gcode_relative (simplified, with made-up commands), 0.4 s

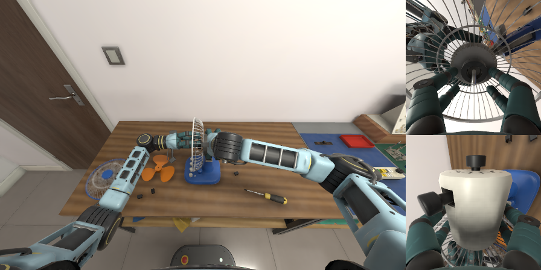R 498 -34 236, 65 14 -75, -76 1 -66, 81, tips 19 -46 131, 19 51 131, -19 51 131, -19 -47 131. L 517 21 239, 6 -100 4, 50 -1 -87, 51, tips 19 33 131, 19 -34 131, -19 -34 131, -19 33 131. Base. Head 0 47. Camera 135 1 681, 68 0 -73, 0 -100 0

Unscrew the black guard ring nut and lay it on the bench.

T1 G91 G1 X0.0 Y0.0 Z0.0 A0.0 B0.0 C0.0 S66.3
T1 M100 (ring) 0.0 1.0 0.0
T2 G91 G1 X-10.7 Y-0.2 Z5.6 A-0.8 B-39.0 C0.3 S51.3
